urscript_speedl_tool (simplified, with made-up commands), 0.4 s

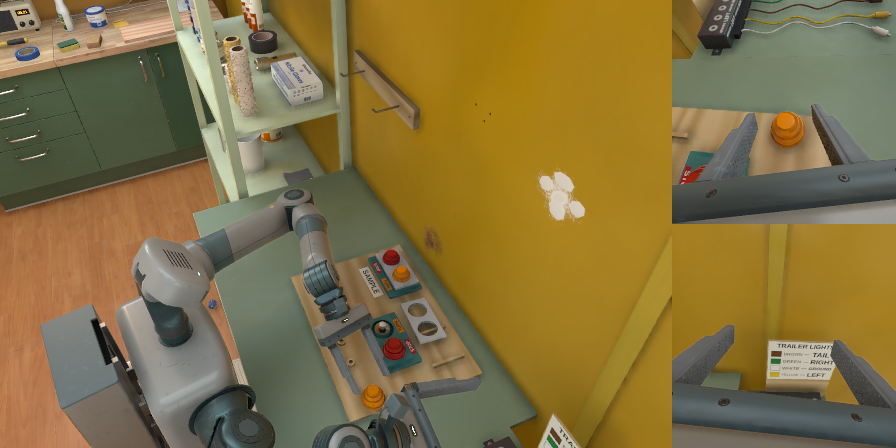R 203 834 424, 91 29 29, 29 5 -96, 128. L 20 1129 687, 40 67 -62, -84 0 -54, 72. Base. Camera 2064, -4 68 73, 100 5 0

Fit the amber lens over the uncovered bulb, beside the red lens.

right: speedl(in_tool([0.000, 0.000, 0.000, 0.00, 0.00, 0.00]), a=5)
right: rq_move(0)
left: speedl(in_tool([-0.043, 0.002, 0.058, 0.00, 0.00, 0.00]), a=5)
left: rq_move(112)
set_base([0.000, 0.000, 0.000])
